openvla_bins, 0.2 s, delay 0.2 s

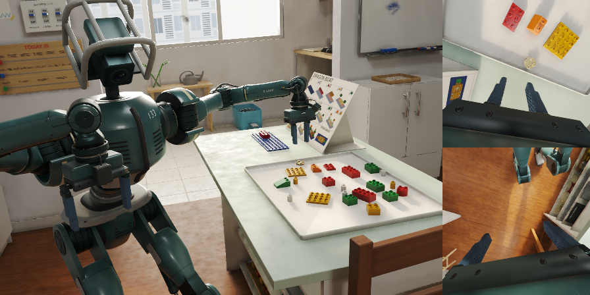R -249 137 859, 7 95 31, 72 -26 65, 110. L 302 -29 1568, 9 96 26, -93 17 -33, 41. Base. Camera 558, -7 -95 -31

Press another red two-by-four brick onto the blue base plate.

128 128 128 128 128 128 255 141 141 87 126 122 126 94 128 128 128
